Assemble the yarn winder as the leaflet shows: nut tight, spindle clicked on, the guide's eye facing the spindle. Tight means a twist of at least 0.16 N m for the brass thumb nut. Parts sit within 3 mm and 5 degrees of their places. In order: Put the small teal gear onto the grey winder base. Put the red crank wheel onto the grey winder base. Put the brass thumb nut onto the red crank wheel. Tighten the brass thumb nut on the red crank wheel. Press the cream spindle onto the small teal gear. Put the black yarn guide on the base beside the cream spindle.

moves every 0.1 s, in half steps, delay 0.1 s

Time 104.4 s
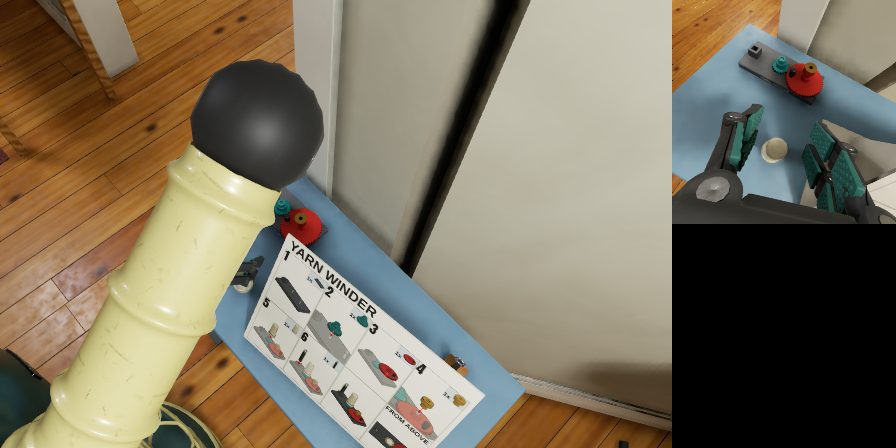C564 R462762359534580550583500444060e487604324

R498518499e526532503
R497538500500500500490e557566506
R499556502e578594502
R500562500e566596508
R498552499500500500500e533574514
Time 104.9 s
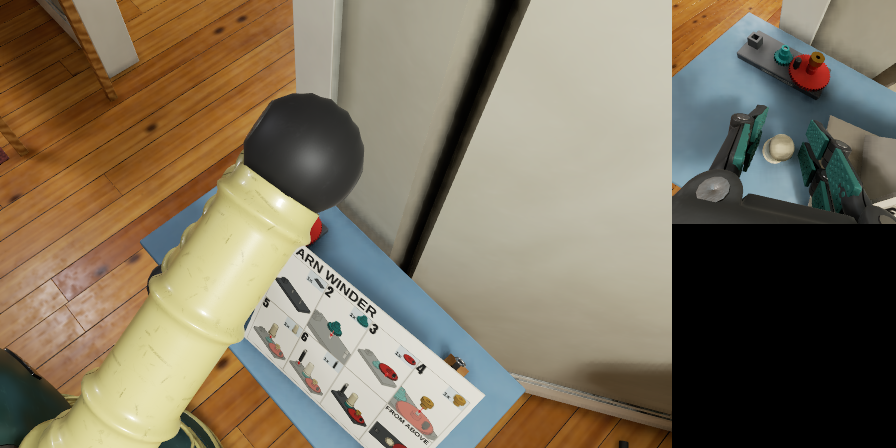C564 R461773359534580550583500444050e500622325

R498538499
R497528500
R498520499
R500510500
hold
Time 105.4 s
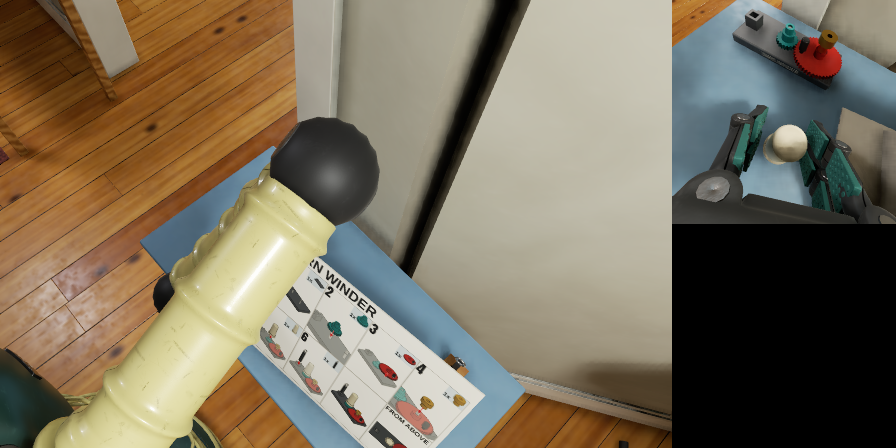C564 R461780359534580550583500444050e502630327

hold
R500500500500500500468
hold
hold
hold
